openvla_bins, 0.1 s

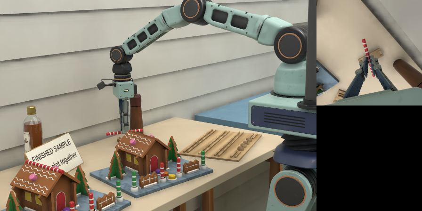R -128 84 1873, 3 98 22, -31 -20 93, 10. Base. Camera 549, -3 -98 -22

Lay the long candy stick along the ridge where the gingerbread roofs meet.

128 114 120 130 140 131 16 128 128 128
